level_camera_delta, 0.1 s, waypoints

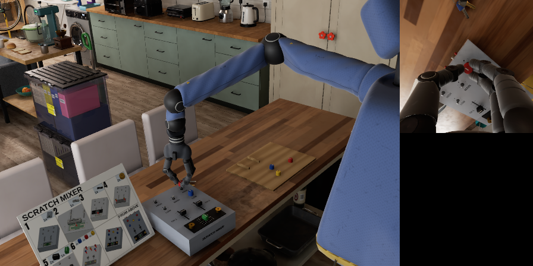R -127 964 1500, 0 100 0, 97 0 -24, 8, tips 0 -15 176, 15 15 177, -15 16 178. Base. Camera 1087, -2 45 89, 100 5 0

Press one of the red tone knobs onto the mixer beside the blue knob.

R498508498500499497492t500509496i500493497m500490496 B500500499
